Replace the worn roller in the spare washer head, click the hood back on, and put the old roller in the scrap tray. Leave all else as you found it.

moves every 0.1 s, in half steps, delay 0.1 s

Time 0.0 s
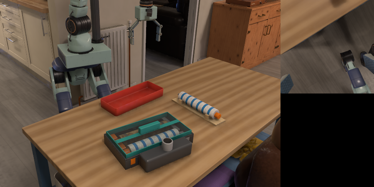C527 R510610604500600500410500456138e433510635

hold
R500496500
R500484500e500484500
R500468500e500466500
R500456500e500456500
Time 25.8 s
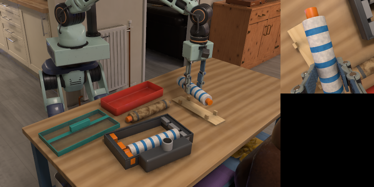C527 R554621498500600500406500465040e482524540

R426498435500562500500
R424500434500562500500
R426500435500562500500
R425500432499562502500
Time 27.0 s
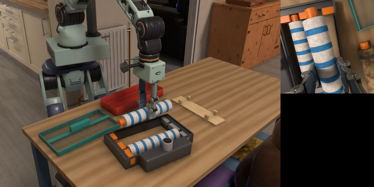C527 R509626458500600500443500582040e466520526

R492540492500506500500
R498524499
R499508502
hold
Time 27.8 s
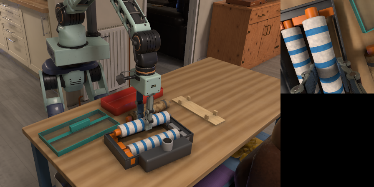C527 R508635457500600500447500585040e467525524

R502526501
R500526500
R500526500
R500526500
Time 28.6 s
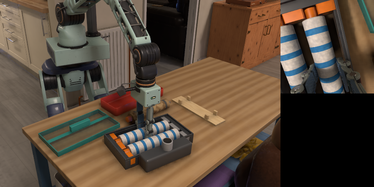C527 R508644457500600500448500585040e468530521

R500506500500500500510
R500506500500500500506
hold
hold
hold
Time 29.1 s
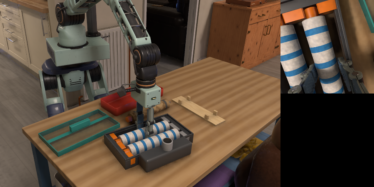C527 R508645456500600500447500585046e468530521

hold
R499482502
R497462501
R498438499
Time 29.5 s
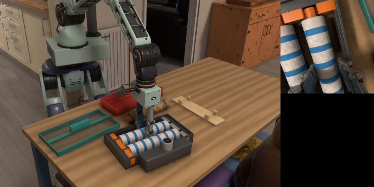C527 R508644457500600500448500585045e468529521

R496426500
R480426502500498500500
R456432505500496500500
R429454508500494500500
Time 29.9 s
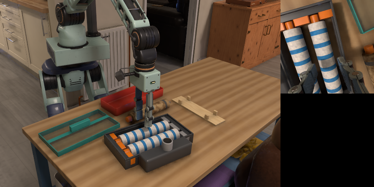C527 R506629457500600500447500585046e465521525

R409476513502492501500
R400492513502490501500
R400498513502490501500
R401500516502492501500
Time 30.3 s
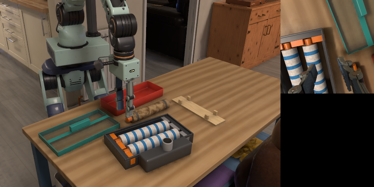C527 R488622459501600500442501582046e455510529

R398502514501492503500
R399500512499490502500
R400500513500490500500
R409508513502492501500
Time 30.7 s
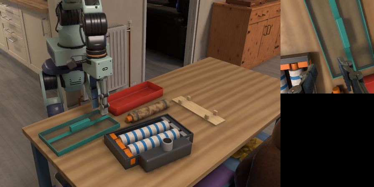C527 R466623462500600500436501577046e444503532

R421518511501494503500
R451528507501496503500
R479532504
R496522500
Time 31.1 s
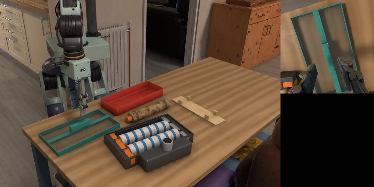C527 R450626464500600500433500574046e437501532

R500508500500500500500
hold
hold
R500518500
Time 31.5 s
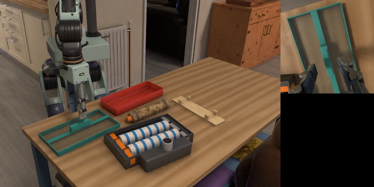C527 R449629464500600500433500574046e437502530

R502536501
R502546501
R502542501
R500538500
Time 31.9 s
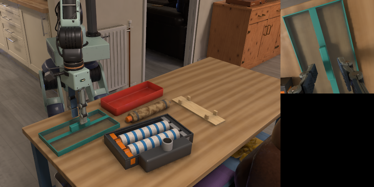C527 R450635464500600500433500574046e438505527

R498532499
R498520499
R500506500
hold
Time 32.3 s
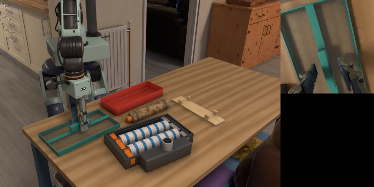C527 R450642465500600500433500574046e439508524

R500498500500500500460
R500500500500500500460
R500500500500500500460
R500500500500500500466
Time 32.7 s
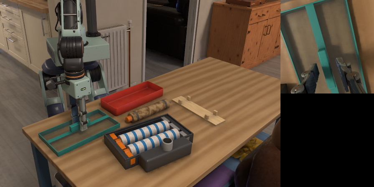C527 R450642464500600500433500574034e439508524

hold
hold
hold
hold
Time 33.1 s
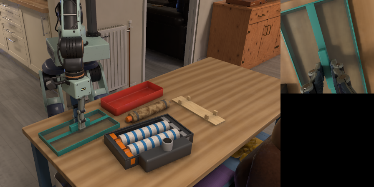C527 R450642465500600500433500574015e439508524

R500482500
R500460500
R500438500e485470529
R502424501
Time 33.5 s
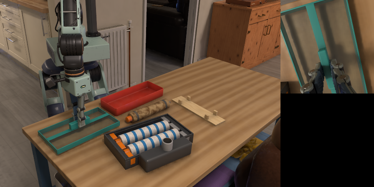C527 R450638464500600500433500574015e439506526

R512418497
R528424495502502501500
R554444486502504501500
R576464481502506501500
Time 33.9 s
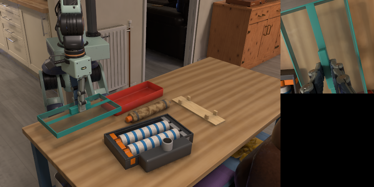C527 R452622464500600500433500574015e437500533

R592484479502508501500
R599496478503510499500
R600500476503510499500
R598500475503508499500
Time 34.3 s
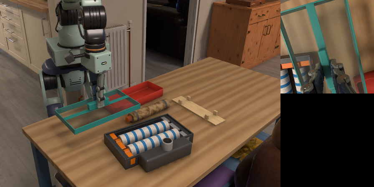C527 R471617460499600502438498578015e446504531

R600500476501508498500
R599500478500508500500
R599498478502508501500
R595502478503508499500
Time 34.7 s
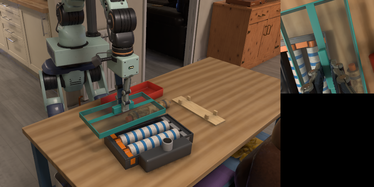C527 R492617455499600504443496582015e457515525

R580516481501508498500
R564530484499506497500
R536538492
R514536497
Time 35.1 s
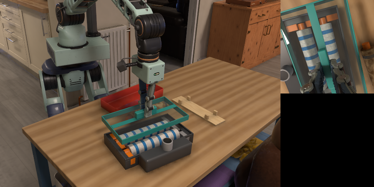C527 R510621451499600506448494585015e466530520

R503522499
hold
hold
hold
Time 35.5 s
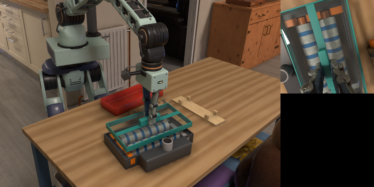C527 R512626450500600506448495585015e467533519

hold
R502510501502500501500
R503520499
R503524499
R500518500
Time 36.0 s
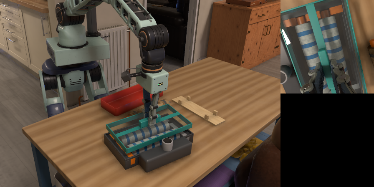C527 R512627450499600506448494585015e468535518

R500510500
R498508499
R499504497
R498500495
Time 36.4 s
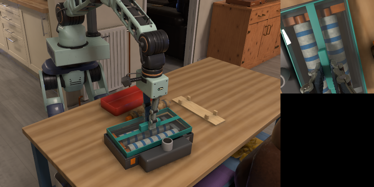C527 R512631450499600506448494585015e468536517

R499498493
R498500495
R499504497496500500500
R500506500494500499500
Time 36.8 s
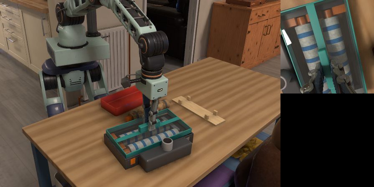C527 R512632449499600507448494585015e468538517

R501508503492500499500
R501510503491500500500
R499514502
R500520500
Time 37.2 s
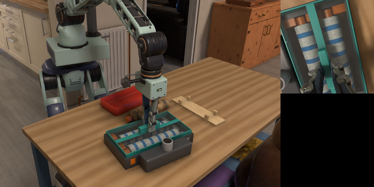C527 R512633450500600501448499585015e469533519

R500530500
R500538500
R500540500
hold
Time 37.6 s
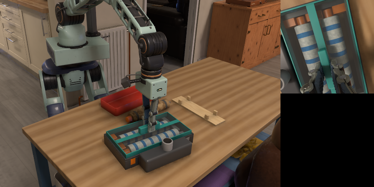C527 R512634450500600500448500585015e469534519

hold
R500516500
R500496500
R500492500
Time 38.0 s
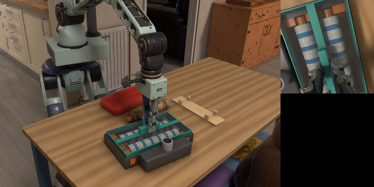C527 R512634450500600500448500585015e469533520

hold
hold
R500492500500500500521
hold
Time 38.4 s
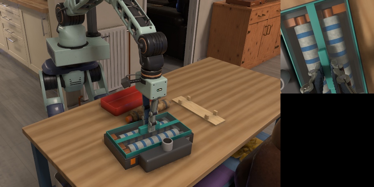C527 R512633450500600500448500585015e469532520

hold
hold
hold
hold
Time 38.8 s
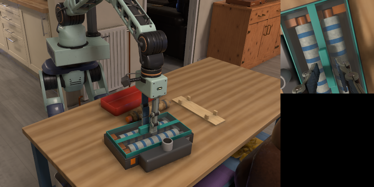C527 R512632450500600500448500585036e469532520

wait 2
R500484500
R501464503500500500524
R501444513
R500438530500498500500
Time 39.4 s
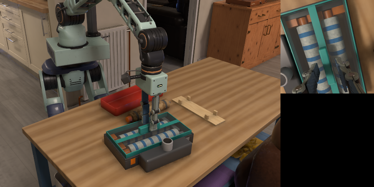C527 R512630450500600500448500585036e468530521

R501448557502494501500
R502468580502494501500
R503486593500492500500
R501494597500492500500
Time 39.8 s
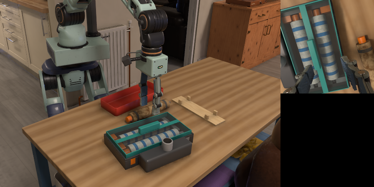C527 R512618461500600500445500584060e466517530

R503498597502492501500
R505502598502492501500
R504510596502492501500
R502518586502494501500
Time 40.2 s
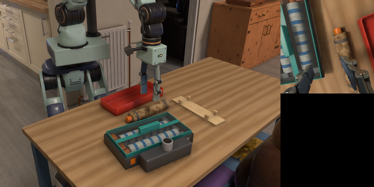C527 R513618482500600500440501580060e464505542

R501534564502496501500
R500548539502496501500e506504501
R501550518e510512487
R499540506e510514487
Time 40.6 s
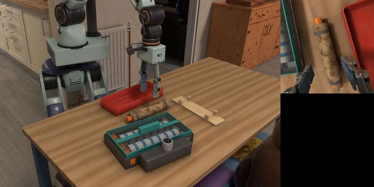C527 R513624496500600500437500578060e464502548

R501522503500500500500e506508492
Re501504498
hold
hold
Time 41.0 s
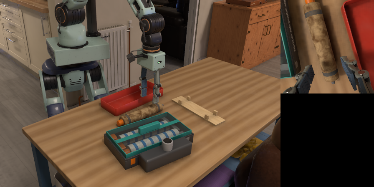C527 R513630497500600500437500578060e466504546

R488510488
R475522478
R465530470
R465532470
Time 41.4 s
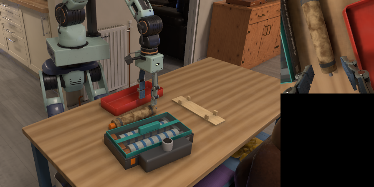C527 R511632496500600500437500578060e465505544

R475536478
R485540489
R495538498
R498532499
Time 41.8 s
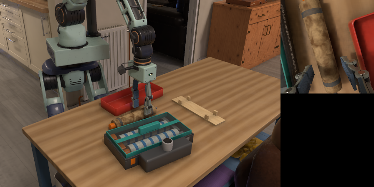C527 R505640490500600500437500578060e465508539

R500518500
hold
R500500500
R500500500500500500471
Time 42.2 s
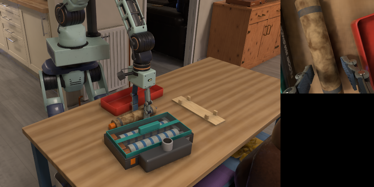C527 R505644490500600500437500578060e467511537

hold
hold
hold
hold
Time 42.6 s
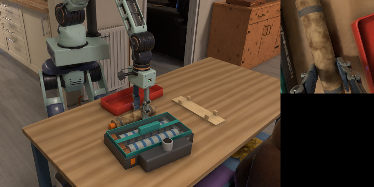C527 R505644490500600500437500578041e467511537

hold
hold
hold
R500482500
R500460500
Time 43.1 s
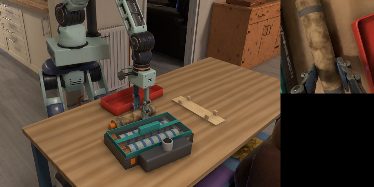C527 R505644490500600500437500578040e467511537

R500436500
R499422506
R495420522
R489430541500498500500
